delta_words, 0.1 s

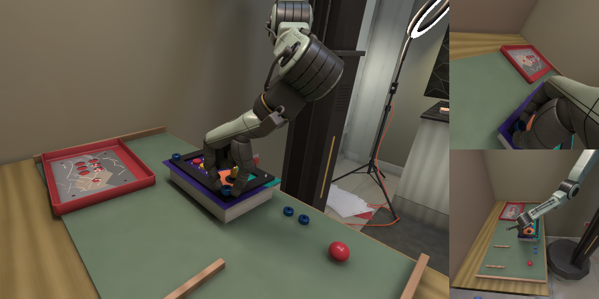R 11 270 428, 0 100 0, -84 0 55, 9, tips 19 36 149, 21 75 150, 9 54 75, -13 51 67. Base. Camera 1166, 1 41 91, 100 -3 0

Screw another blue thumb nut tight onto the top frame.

R right 0 ccw 15 open 6t500495500i499505500m500500503r500499502 B500500500
